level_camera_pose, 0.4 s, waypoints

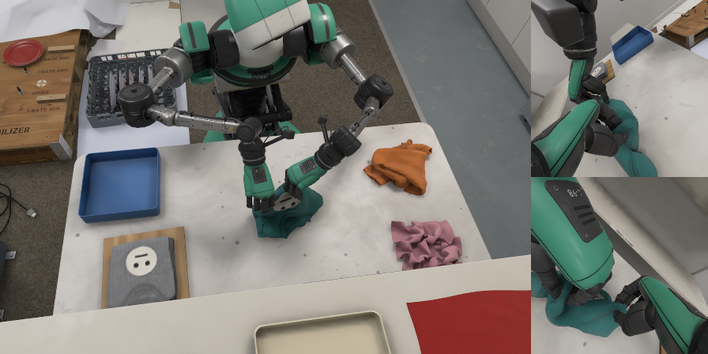R 15 988 541, 0 100 -1, 27 -1 -96, 2, tips 14 43 122, 22 59 125, 4 60 126, -12 53 122, -27 55 109. L 108 988 590, 0 100 0, 95 0 30, 0, tips 21 -43 122, 20 -60 126, 5 -55 126, -12 -50 122, -27 -51 109. Base. Camera 1093, 1 85 53, 100 -2 0
R504747385500600499527499404002t500500500i500500500m500500500r500500500l500500500 L527747397500600500595500530000t500500500i500500500m500500500r500500500l500500500 B500500500

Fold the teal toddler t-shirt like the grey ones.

R501756393499600499527499404000t505523488i498484494m500490495 L525756406500600500595500530001t498475487i500522491m500508496
